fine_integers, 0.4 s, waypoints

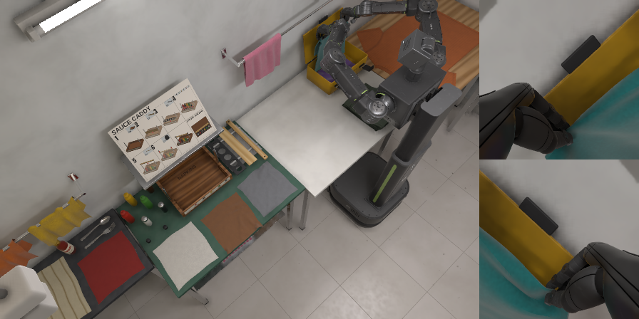R 659 -247 316, 20 0 -98, 98 0 20, 0, tips 13 30 106, 19 42 106, 3 43 105, -11 38 102, -23 40 92. L 659 -79 315, 20 0 -98, -98 0 -20, 2, tips 12 -31 105, 16 -43 106, 3 -46 105, -11 -38 102, -23 -40 92. Base. Camera -370 1198 1821, 43 -24 -87, -64 -76 -10
65867,-24740,31576,21180,21146,2114,23,1271,2974,10554,1887,4238,10559,262,4276,10517,-1092,3806,10209,-2282,3964,9155,65866,-7948,31488,-21162,21178,-2079,156,1234,-3059,10518,1617,-4337,10578,304,-4613,10507,-1083,-3844,10175,-2348,-4030,9181,0,0,0

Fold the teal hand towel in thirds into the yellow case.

66913,-24645,30394,20792,20774,2747,0,1517,5576,9459,1654,2923,9941,401,3725,10215,-1081,3768,10190,-2274,3959,9154,66950,-7905,30381,-20791,20800,-2824,17,1553,-5435,9517,1639,-2959,9967,326,-4059,10257,-1072,-3879,10246,-2342,-4026,9181,-14,6,1
